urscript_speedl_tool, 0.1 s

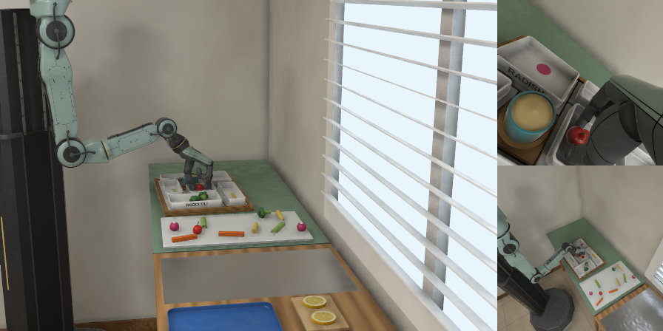R -181 699 2425, 0 100 0, 97 0 23, 15, tips 20 31 148, 21 78 150, 8 53 80, -13 50 72. Base. Camera 743, 0 25 97, 100 0 0

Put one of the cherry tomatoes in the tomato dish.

speedl(in_tool([-0.009, -0.002, -0.030, 0.00, 0.00, 0.00]), a=5)
rq_move(210)
set_thumb([-0.005, -0.045, -0.001])
set_index([-0.010, 0.033, 0.000])
set_middle([0.001, 0.000, 0.011])
set_ring([0.000, 0.000, 0.000])
set_base([0.000, 0.000, 0.00])
